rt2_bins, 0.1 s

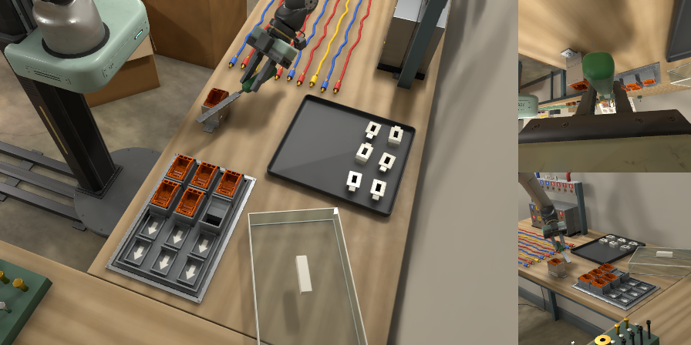R 501 23 96, -30 -69 -66, 90 -43 5, 26. Base. Camera 774 -690 814, -19 54 -82, 94 35 2

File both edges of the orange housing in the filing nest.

0 127 120 131 131 126 95 210 128 128 128
